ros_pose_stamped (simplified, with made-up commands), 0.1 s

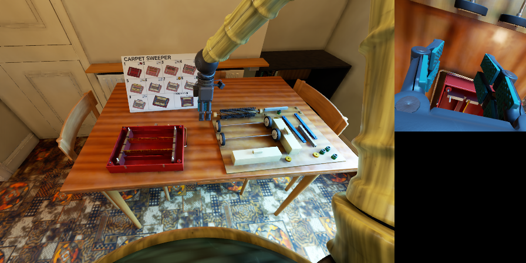R 719 -131 905, 0 2 -100, -100 7 0, 58. Base. Head -8 44. Camera 132 -13 1372, 71 -10 -70, -15 -99 0
pose: {position: {x: 0.7188, y: -0.1313, z: 0.9051}, orientation: {x: -0.682, y: 0.732, z: 0.005, w: 0.006}}
gripper: {position: 0.0577}
base: {forward: 0.0000, left: 0.0000, turn_left: 0.000}
head: {pan: -0.148, tilt: 0.776}

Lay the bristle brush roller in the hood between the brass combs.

pose: {position: {x: 0.7400, y: -0.1802, z: 0.9068}, orientation: {x: -0.685, y: 0.729, z: 0.002, w: 0.003}}
gripper: {position: 0.0637}
base: {forward: 0.0001, left: 0.0000, turn_left: 0.000}
